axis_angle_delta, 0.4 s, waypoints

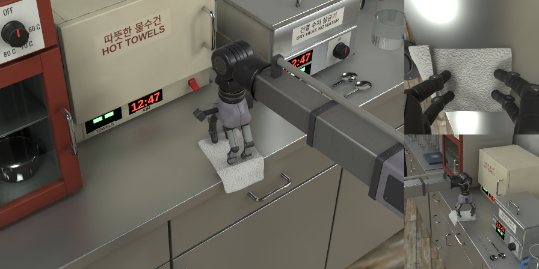R 577 549 866, 1 1 -100, 83 55 1, 64, tips 18 -38 147, 18 42 147, -18 40 147, -18 -36 146. Camera -611 442 1908, 76 11 -64, 14 -99 -1

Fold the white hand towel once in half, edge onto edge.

position: -0.5 -1.0 -0.1; rotation: -0.04 0.06 1.00 11.4; gripper: 6.0; thumb: 0.0 0.0 0.0; index: 0.0 -0.4 0.0; middle: 0.0 0.1 0.0; ring: 0.0 -0.2 0.1
